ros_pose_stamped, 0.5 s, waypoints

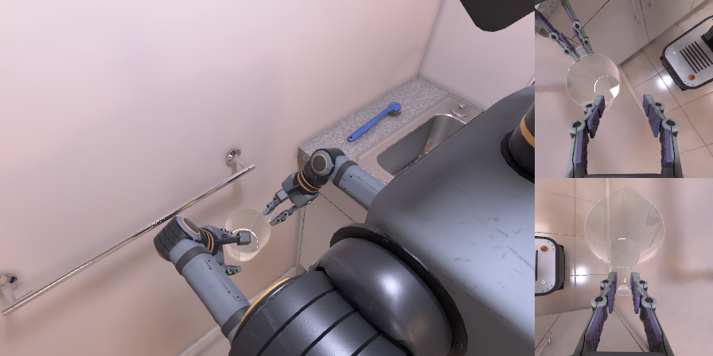R 485 -92 12, 32 45 -84, 94 -6 33, 21. L 437 73 55, 8 -50 -86, -82 46 -34, 60. Camera 33 291 826, 52 -42 -75, -63 -77 -1
right_pose: {position: {x: 0.4854, y: -0.0920, z: 0.0116}, orientation: {x: -0.669, y: -0.686, z: -0.283, w: 0.043}}
right_gripper: {position: 0.0209}
left_pose: {position: {x: 0.4374, y: 0.0729, z: 0.0547}, orientation: {x: 0.455, y: -0.851, z: 0.248, w: 0.085}}
left_gripper: {position: 0.0604}

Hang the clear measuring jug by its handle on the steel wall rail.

right_pose: {position: {x: 0.4970, y: -0.0555, z: 0.0112}, orientation: {x: -0.627, y: -0.719, z: -0.293, w: 0.063}}
right_gripper: {position: 0.0001}
left_pose: {position: {x: 0.4366, y: 0.0732, z: 0.0546}, orientation: {x: 0.455, y: -0.851, z: 0.248, w: 0.085}}
